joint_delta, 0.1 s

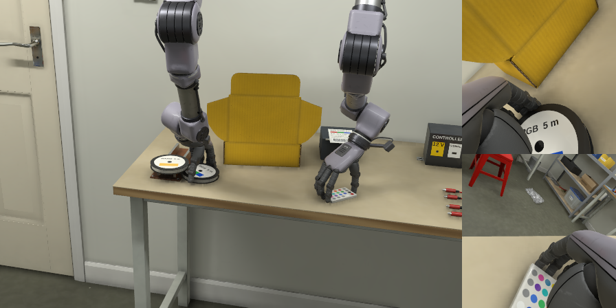R joints -37 -2 91 25 -82 -143, -11 -195 14, -1 1 -100, -67 75 1, 81, tips 15 -1 124, 25 94 126, 5 95 125, -15 94 122, -37 89 109. L joints -51 -4 75 -35 14 20, 21 208 15, 0 0 -100, -97 24 0, 96, tips 15 18 120, 26 -105 125, 5 -103 125, -15 -97 122, -38 -94 107. Torso joints 688. Base. Camera -1557 -214 777, 90 19 -40, 22 -98 3

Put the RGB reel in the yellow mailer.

R500499499497503501485t501520501i500490501m500492500r500497500l500500500 L494484502503498480496t500482503i499515503m500510500r500503501l500500500 B500500500
